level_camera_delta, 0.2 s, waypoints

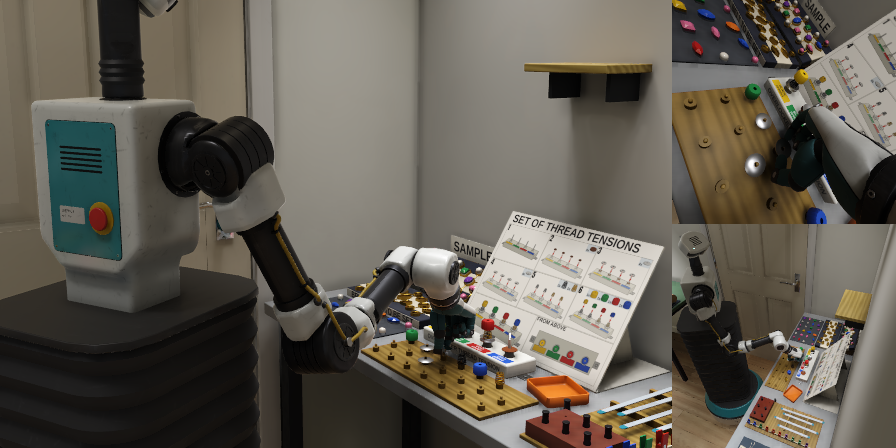R 211 592 1591, 0 100 0, 42 0 91, 14, tips 17 26 106, 17 66 108, 7 43 70, -10 41 62, -22 39 57. Base. Camera 617, 0 20 98, 100 1 0

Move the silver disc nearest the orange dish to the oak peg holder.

R501503501500500500499t500500500i501499499m500500500r500500500l501500500 B500500500
